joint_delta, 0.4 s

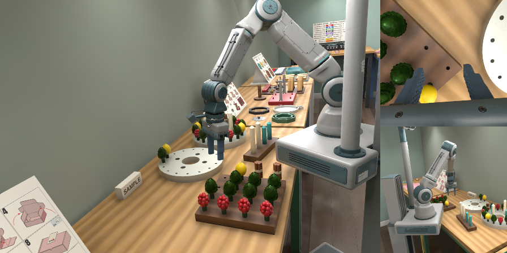R joints -33 36 44 114 -38 39 17, 235 445 140, 1 9 -100, 99 -10 0, 56. Torso joints 612. Base. Camera -548 968 559, 83 -46 -31, -52 -85 -12

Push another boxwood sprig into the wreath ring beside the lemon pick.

R397461470567502452653500 B500500500
